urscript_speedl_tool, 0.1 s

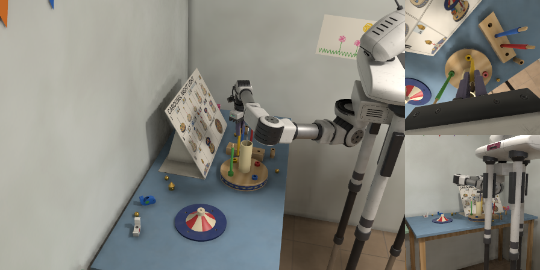R 196 910 1569, 1 100 0, 69 -1 72, 11. Base. Camera 1912, 1 51 86, 100 -3 0

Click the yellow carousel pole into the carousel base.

speedl(in_tool([0.009, -0.043, 0.032, 0.00, 0.04, 0.00]), a=5)
rq_move(255)
set_base([0.000, 0.000, 0.00])
